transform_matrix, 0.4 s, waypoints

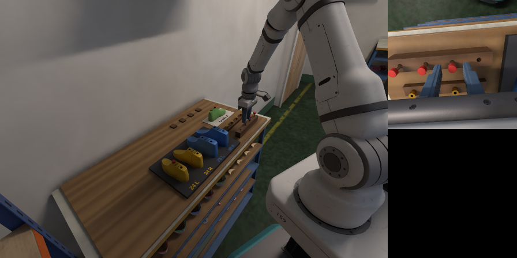R -97 -480 88, 0 0 -100, 94 35 0, 33. Base. Camera 462 78 589, -34 -74 -58, -88 47 -8
matrix: -0.354 0.935 0.002 -0.097 0.935 0.354 -0.001 -0.480 -0.002 0.002 -1.000 0.088; gripper: 0.033
base: 0.000 0.000 0.000

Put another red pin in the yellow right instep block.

matrix: -0.354 0.935 0.000 -0.096 0.935 0.354 -0.003 -0.480 -0.003 -0.001 -1.000 0.082
